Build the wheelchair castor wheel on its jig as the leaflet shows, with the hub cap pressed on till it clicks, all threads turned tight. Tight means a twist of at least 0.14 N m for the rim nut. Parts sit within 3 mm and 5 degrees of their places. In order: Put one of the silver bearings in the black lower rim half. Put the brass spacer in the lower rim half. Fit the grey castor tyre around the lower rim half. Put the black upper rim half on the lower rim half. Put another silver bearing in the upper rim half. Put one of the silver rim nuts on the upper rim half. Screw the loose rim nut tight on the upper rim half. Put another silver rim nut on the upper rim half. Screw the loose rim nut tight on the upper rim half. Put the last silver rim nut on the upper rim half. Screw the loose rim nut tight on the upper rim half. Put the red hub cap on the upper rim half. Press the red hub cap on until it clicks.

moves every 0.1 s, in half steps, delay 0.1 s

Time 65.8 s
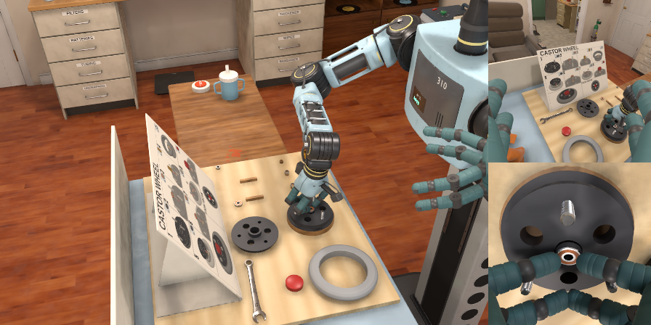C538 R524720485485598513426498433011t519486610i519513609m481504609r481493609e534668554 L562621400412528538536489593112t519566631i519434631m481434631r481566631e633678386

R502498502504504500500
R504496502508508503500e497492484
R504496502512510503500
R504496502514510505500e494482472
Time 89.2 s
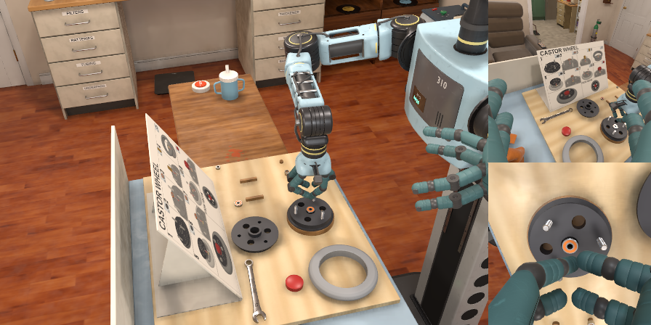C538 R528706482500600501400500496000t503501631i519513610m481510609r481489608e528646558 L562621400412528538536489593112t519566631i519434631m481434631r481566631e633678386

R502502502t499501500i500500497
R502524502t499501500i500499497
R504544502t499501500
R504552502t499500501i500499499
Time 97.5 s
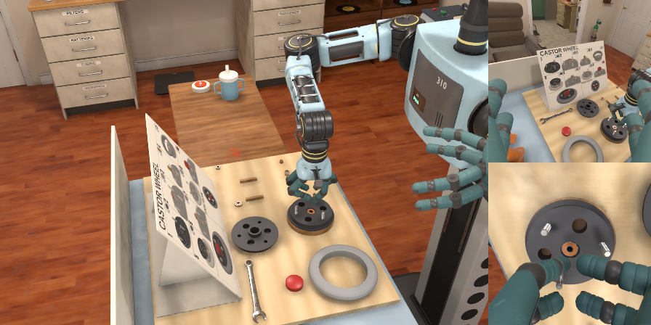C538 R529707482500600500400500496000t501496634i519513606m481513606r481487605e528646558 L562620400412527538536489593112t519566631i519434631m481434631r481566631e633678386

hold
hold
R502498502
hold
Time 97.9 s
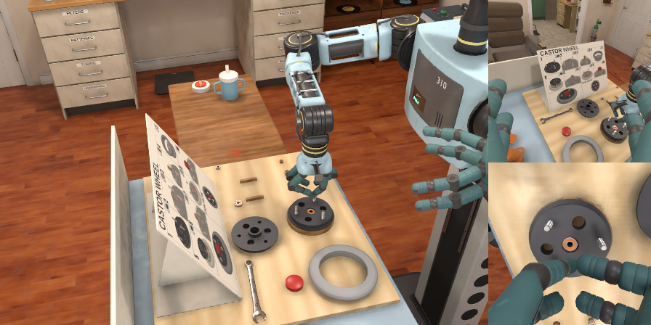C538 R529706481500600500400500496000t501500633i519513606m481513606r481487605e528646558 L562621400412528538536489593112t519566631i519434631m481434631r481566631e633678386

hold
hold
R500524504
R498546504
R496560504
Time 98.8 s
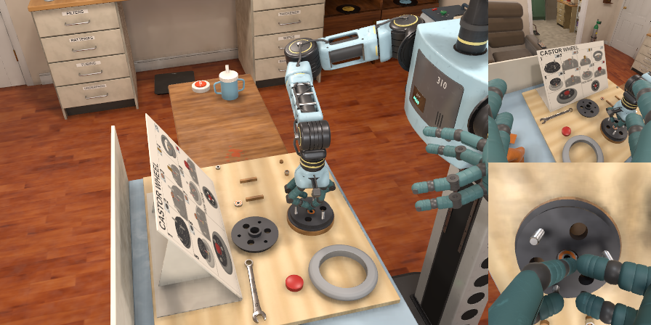C538 R528717482500600500400500496000t501500633i519513606m481513606r481487605e529651558 L562621400412528538536489593112t519566631i519434631m481434631r481566631e633678386

R506512502
R508510503
R508512503t500499500
R508514503
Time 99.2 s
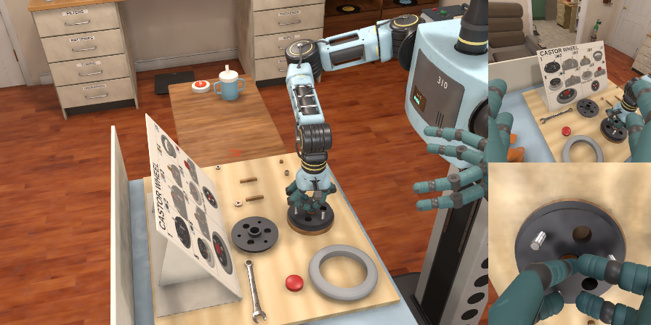C538 R529718482500600500400500496000t501503631i519513606m481513606r481487605e529652557 L562621400412527538536489593112t519566631i519434631m481434631r481566631e633678386

R508516503t500496501
R508518503t500495502
R508518503
R506518502
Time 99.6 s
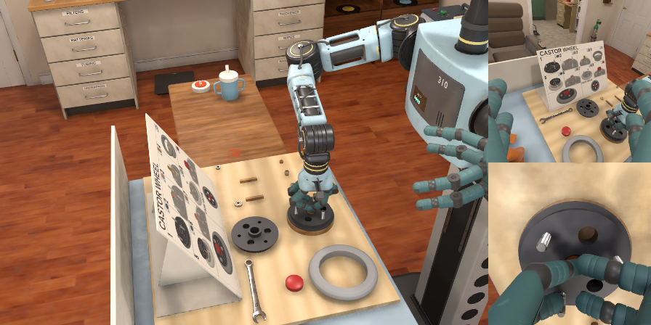C538 R530719482499600500400499496000t502507629i519513606m481513606r481487605e529652557 L562620400412527538536489593112t519566631i519434631m481434631r481566631e633678386

Rt500491504
hold
Rt500488505
Rt500487506
Rt500486506
Rt499484506
Rt500484507
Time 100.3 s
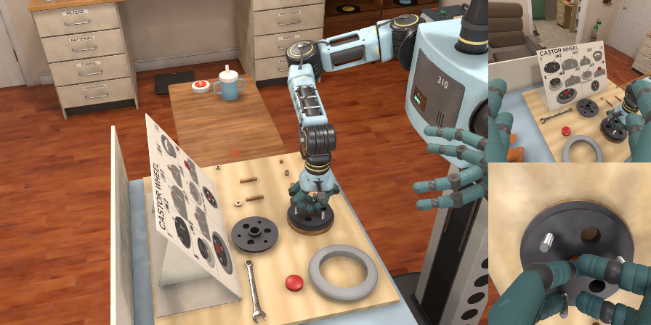C538 R530719482499600500400499496000t502508629i519513606m481513606r481487605e529653557 L562621400412528538536489593112t519566631i519434631m481434631r481566631e633678386

R500506502t499482507e498494498
R496488504t500481507
R496466504t500481507
R498442502t500480506
R500430502t500491503
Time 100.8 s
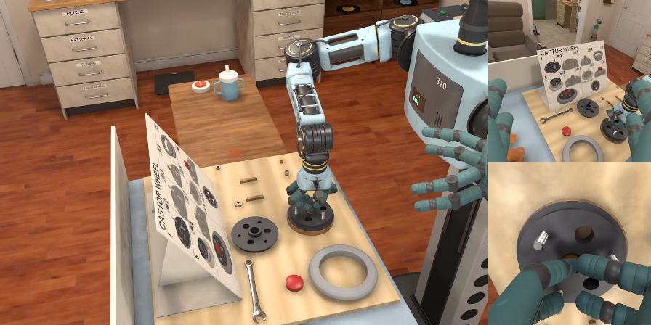C538 R529716482500600500400500496004t501493635i519513606m481513606r481487605e528650558 L561621399412528538536489592112t519566631i519434631m481434631r481566631e633678386

R500438502t500507498
R498456502t500511497
Rt500509497
Rt500506498
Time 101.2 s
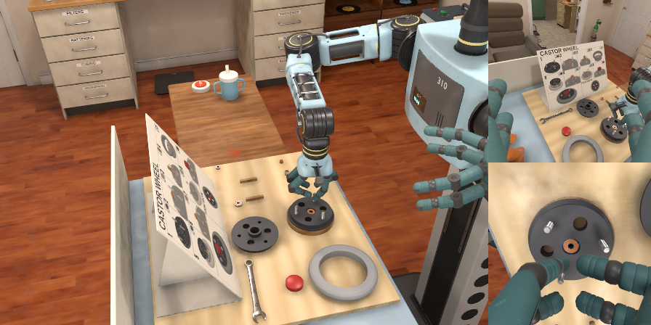C538 R529707482500600500400500496002t501495635i519513606m481513606r481487605e528646558 L562620400412527538536489593112t519566631i519434631m481434631r481566631e633678386

hold
Rt500502499
hold
hold
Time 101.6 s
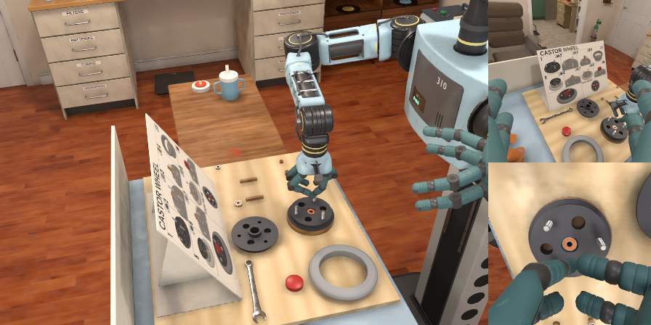C538 R528706481500600500400500496000t501501632i519513606m481513606r481487605e528646558 L562621400412528538536489593112t519566631i519434631m481434631r481566631e633678386

Rt502490503i500505508m500505508r500495508
Rt506470506i500521521m500521521r500479521
Rt513449503i500541525m500541525r500459525
Rt514448497i500546517m500546517r500454517
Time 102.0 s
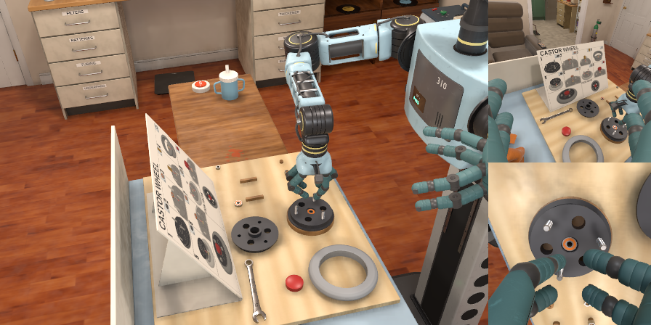C538 R528706481500600500400500496027t505481637i519524620m481524620r481476620e528646558 L562621400412528538536489593112t519566631i519434631m481434631r481566631e633678386

Rt510463493i500534506
Ri500518499m500518499r500482500
Rt502493497
hold
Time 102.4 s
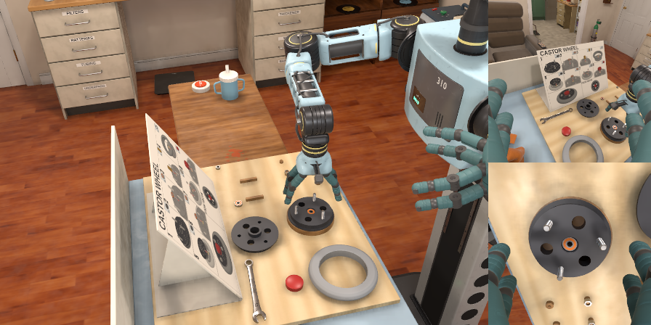C538 R528706482500600500400500496112t518435632i519565631m481565631r481435631e528646558 L562621400412528538536489593112t519566631i519434631m481434631r481566631e633678386

R502498506t501505500i500495500m500495500r500506500
R502500530494504502500t501512500i500488500m500488500r500512500
R502502558486510501500m500488500
R501504594478518500500t500510499i500489499m500489499r500510499
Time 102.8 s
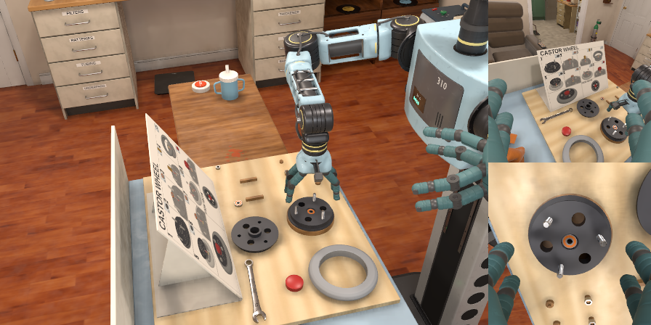C538 R528706484499600498400499497098t519443632i519558632m481557632r481442632e528646560 L562621399412528538536489592112t519566631i519434631m481434631r481566631e633678386

R504504621472522500500t500510499i500489499m500489499r500510499e547506666
R505506635468524502500t500511500i500489500m500489500r500511500e574500682
R506506639466526502500t500512500i500488500m500488500r500512500e603494684
R500508638468526504500t500512500i500488500m500487500r500512500e628488673
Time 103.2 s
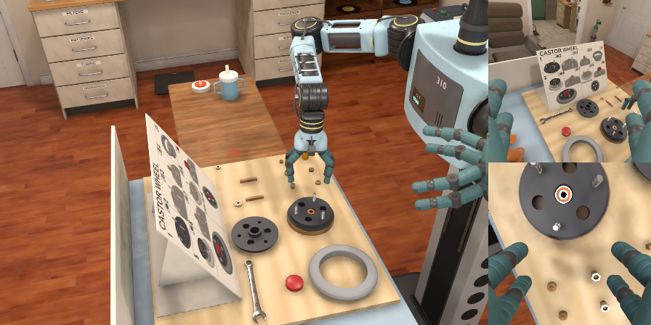C538 R529707506497598478401499512069t519458631i519543631m481543631r481456631e540647594 L562621400412527538537489592112t519566631i519434631m481434631r481566631e633678386

R491512636468526506500t500512500i500488500m500488500r500512500e646476651
R481516635469526508500t500512500i500488500m500488500r500512500
R477520633471526508500t500505500i500490500m500495500r500511500
R485522629473524508500t500505500i500495500m500495500r500505500
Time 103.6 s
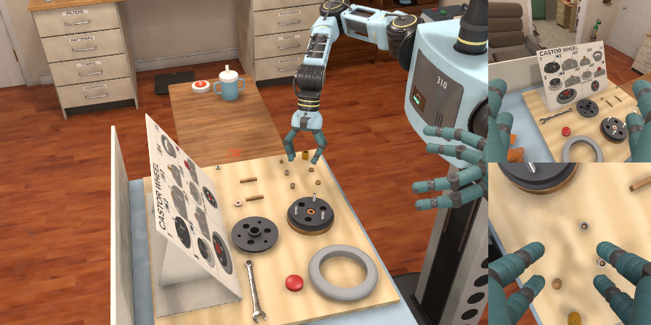C538 R527709526489592463403499526044t519471631i519531631m481531631r481468631e559644613 L562621400412527538537489592112t519566631i519434631m481434631r481566631e633678386

R500524616476520506500t500501500i500499500m500499500r500501500
R521514576484514505500t500508498i500490498m500489498r500509498
R534502534t500502500i500498500m500497500r500503500
R530496506t500506499i500490498m500491498r500510498
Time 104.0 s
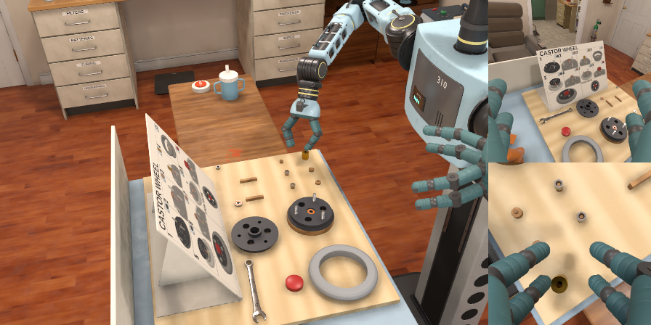C538 R527712543481586452407500536032t519476630i519524631m481525631r481475631e582637623 L562620400412528538536489592112t519566631i519434631m481434631r481566631e633678386

Rt500498501i500502501m500502501r500498501
hold
Rr500496501
hold
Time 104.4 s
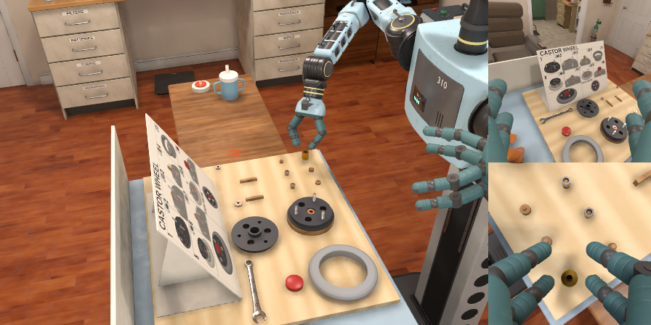C538 R530712543481586452407500537033t519475631i519524631m481525631r481475631e586636624 L562621400412528538536489593112t519566631i519434631m481434631r481566631e633678386

Rm500501500
hold
hold
R500500498
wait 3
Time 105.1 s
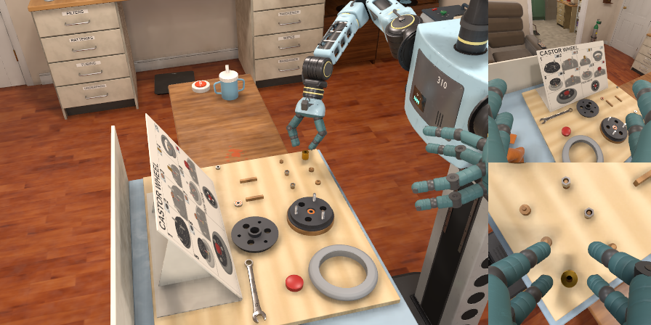C538 R530712543481586452407500537034t519475631i519525631m481526631r481475631e586636624 L562621400412528538536489593112t519566631i519434631m481434631r481566631e633678386

R502516500
R504534498500502500500
R504546498
R504544498
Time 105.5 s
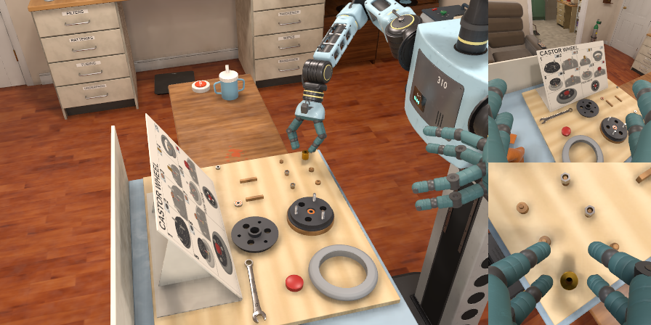C538 R530715543481586452407500537034t519475631i519525631m481526631r481475631e585637624 L562621400412528538536489593112t519566631i519434631m481434631r481566631e633678386

R502530500
hold
hold
hold
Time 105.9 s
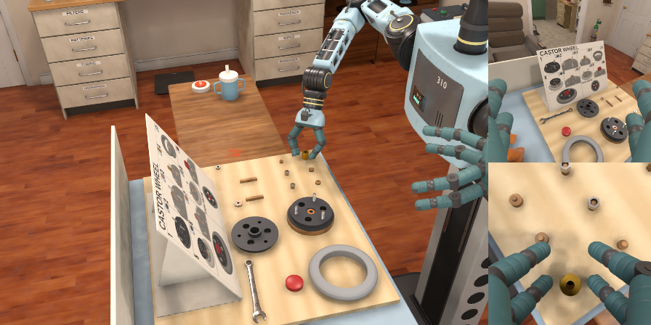C538 R530720543481586453407500537034t519475631i519525631m481526631r481475631e582638623 L562621400412528538536489593112t519566631i519434631m481434631r481566631e633678386

hold
Rt500511500i500489500m500488500r500511500
Rt500504499i500494499m500495499r500505499
Rt500504500i500496500m500496500r500504500
Rt500503500i500497500m500497500r500503500
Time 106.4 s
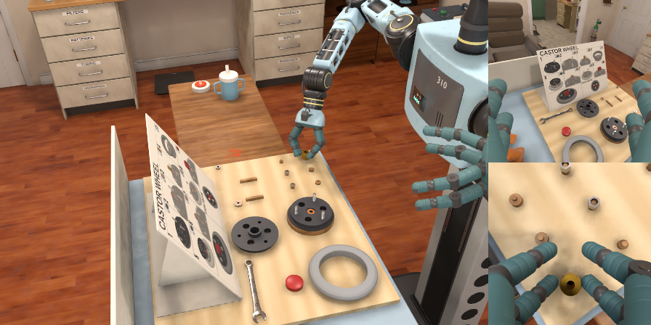C538 R530720543481586453407500538022t519481631i519519631m481520631r481481631e582638623 L562621400412528538536489593112t519566631i519434631m481434631r481566631e633678386

Rt500506499i500493498m500493498r500507498
Rt500504500i500496500m500496500r500505500
Rt500502499i500496499m500496499r500504499
Rt500505498i500492497m500490496r500510496
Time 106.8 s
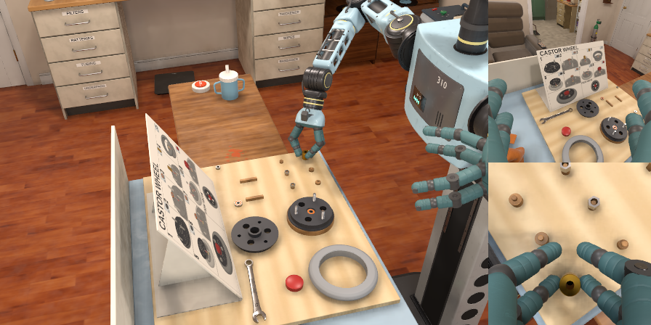C538 R530720543481586453407500538012t519485631i519514631m481518631r481483631e582638623 L562621400412528538536489593112t519566631i519434631m481434631r481566631e633678386

Rt500508496i500487494m500484493r500516493
hold
Rm500485494
Rt500499501i500500501m500489496r500511496
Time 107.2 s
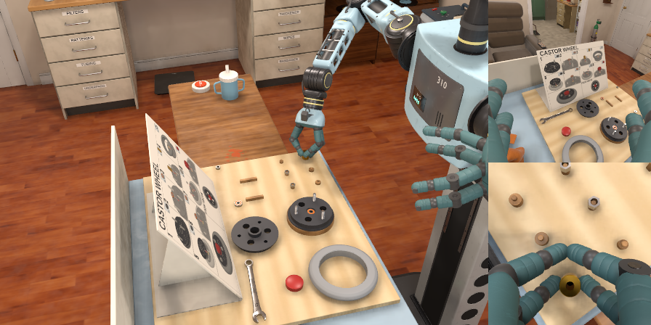C538 R530720543481586453407500538000t519492628i519505626m481516630r481484631e582638623 L562621400412528538536489593112t519566631i519434631m481434631r481566631e633678386

Rt500494502i500508503m500497499r500503499
hold
R502494500t500499500i500501500m500491497r500509497
R502488500t500506498i500492496m500485494r500515494
R502478502i500490496m500484494r500515494
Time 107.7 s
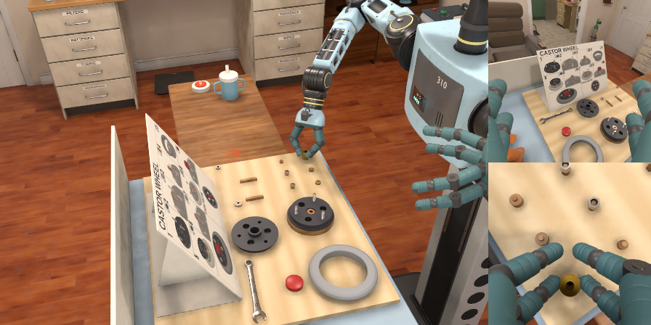C538 R530719543481586453407500538003t519489629i519508628m481517630r481484631e582638623 L562621400412528538536489593112t519566631i519434631m481434631r481566631e633678386

R502468502i500493497m500485494r500515494
R500470502i500497499
R500480500t500496501i500506502m500494498r500506498
Rt500495502i500508503m500497499r500503499
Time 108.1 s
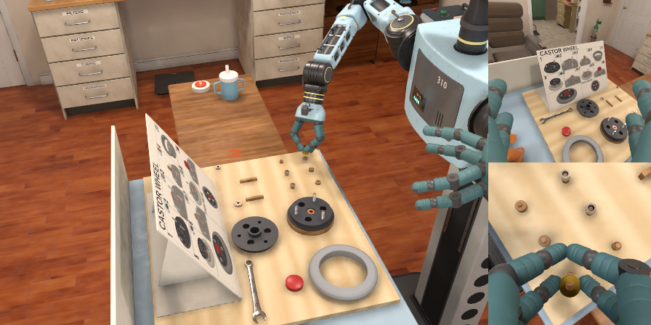C538 R530715543481586453407500538000t519491628i519505627m481516630r481484631e584637623 L562621400412528538536489593112t519566631i519434631m481434631r481566631e633678386

hold
Rt500501500i500499500m500491497r500509497
Rt500506497i500491496m500485494r500516494
R500498502t500506497i500490496m500485494
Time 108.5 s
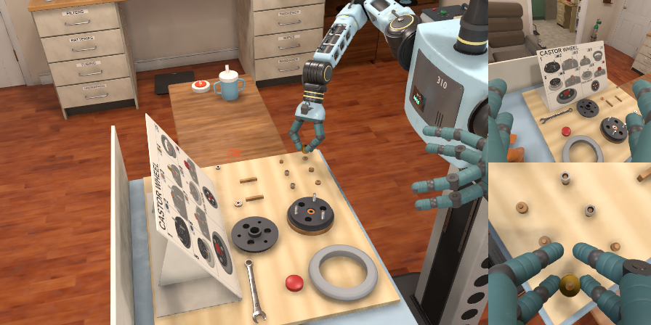C538 R530715543481586453407500538002t519489629i519508628m481516630r481484631e584637623 L562621400412528538536489593112t519566631i519434631m481434631r481566631e633678386

R486490503
R472478504t500502500i500497499
R461458483500498500500t500496502i500506502m500494498r500506498
R463444455500496500500t500495502i500508503m500497499r500503499
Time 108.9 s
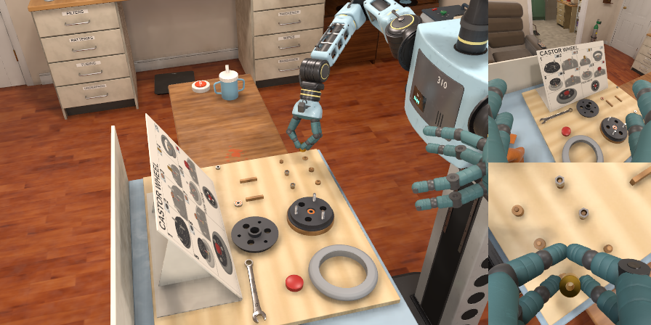C538 R526711543481586453407500537000t519491628i519505627m481516630r481484631e583637623 L562621400412528538536489593112t519566631i519434631m481434631r481566631e633678386

R474452416t500497501i500505502m500494498r500506498
R488472387t500503499i500496498m500488496r500512495
R503486368500496502500t500506498i500491496m500484494r500516494
R518490363r500515494e384538436
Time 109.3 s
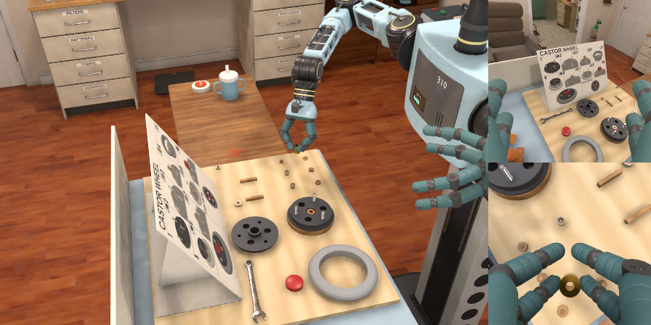C538 R522706528482586453407500536002t519489629i519508628m481516630r481484631e572641620 L562621400412528538536489593112t519566631i519434631m481434631r481566631e633678386

R530486364498496502500e389530426
R537484366t500499500i500501500m500489496r500511496
R533488368498496500500t500494502i500508503m500497499r500503499
R519492365
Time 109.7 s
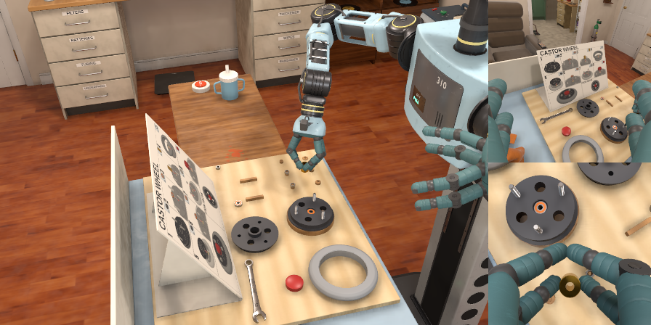C538 R527703502483586452406500533001t519490629i519507627m481517630r481484631e548648603 L562621400412528538536489593112t519566631i519434631m481434631r481566631e633678386

R507496366498496500500t500500501i500501501m500491497r500509497
R503502372t500506498i500492497m500485495r500515494e430520377
R502520410t500507497i500490496m500485494r500516494e458518411
R501538452498498502500i500493497r500515494
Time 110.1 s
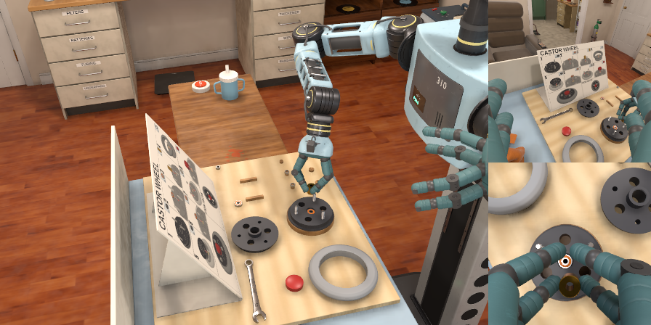C538 R527704482484586452405500532000t519491629i519506627m481516630r481484631e537652587 L562621400412528538536489593112t519566631i519434631m481434631r481566631e633678386

R501534486t500502499
R502520500t500496502i500505502m500494498r500506498
R502506504t500494502i500508503m500497499r500503499
hold
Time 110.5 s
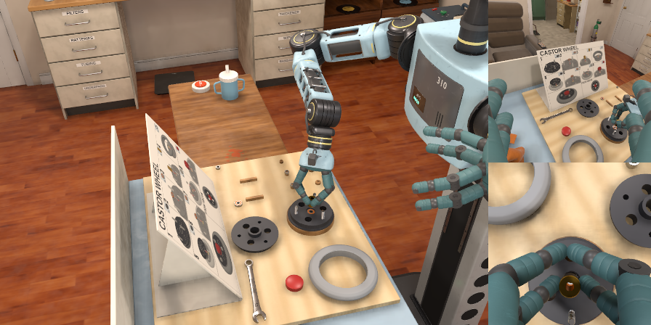C538 R527709478484586451405500531003t519488629i519508628m481517630r481483631e534655581 L562621400412528538536489593112t519566631i519434631m481434631r481566631e633678386

Rt500501500i500499500m500491497r500509497
Rt500507497i500491496m500485494r500516494
Ri500490496m500485494
Rt500504498
